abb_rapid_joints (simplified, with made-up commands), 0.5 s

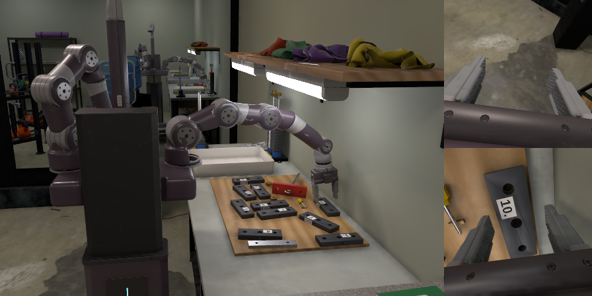R joints 81 68 17 39 -1 47 101, 149 -767 57, 0 -14 -99, -1 -99 14, 70. L joints -33 -16 59 121 74 -55 162, 391 182 247, 74 46 -50, 52 -85 -1, 84. Torso joints 792. Base. Camera -1247 -126 662, 95 -15 -26, -15 -99 0
T_ROB_R: MoveAbsJ [80.8,68.0,17.1,39.2,-1.5,47.4,100.7], v10, fine, tool0;
T_ROB_R: g_MoveTo 69.9;
T_ROB_L: MoveAbsJ [-32.8,-15.8,59.1,121.0,74.2,-54.5,161.9], v10, fine, tool0;
T_ROB_L: g_MoveTo 83.7;
Set_torso [792.1];
Set_base [0.0,0.0,0.0];

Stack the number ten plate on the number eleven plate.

T_ROB_R: MoveAbsJ [80.3,69.0,17.3,38.9,-2.3,46.4,101.6], v40, fine, tool0;
T_ROB_L: MoveAbsJ [-32.9,-17.4,58.9,121.0,75.6,-54.1,159.8], v20, fine, tool0;
Set_torso [785.8];
Set_base [-0.1,-0.1,0.0];
